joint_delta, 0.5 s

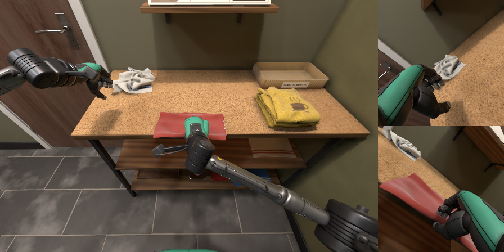R joints 40 24 -62 113 -17 -77 66, 525 -7 812, 42 0 -91, 91 3 42, 10, tips 15 33 124, 21 58 126, 4 59 125, -12 56 122, -28 50 110. L joints 76 70 -67 108 51 -49 42, 613 289 943, 28 -3 -96, -96 9 -28, 35, tips 15 -22 125, 21 -72 125, 4 -72 125, -12 -73 122, -28 -75 109. Torso joints 210. Base. Head 0 38. Camera 158 0 1257, 68 0 -74, 0 -100 0

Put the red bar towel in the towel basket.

R498501500506499495499490t500509500i500489499m500491500r500492500l500500500 Lt500500500m500500500l500500500 B500500500
